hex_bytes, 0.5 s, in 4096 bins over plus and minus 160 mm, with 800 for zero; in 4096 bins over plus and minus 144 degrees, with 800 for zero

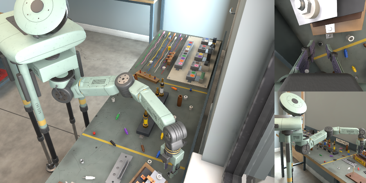R 142 957 610, 0 100 0, -68 0 74, 34. Base. Camera 1854, 0 64 77, 100 0 0

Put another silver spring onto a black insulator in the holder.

7E48028F6800800800B71800800800
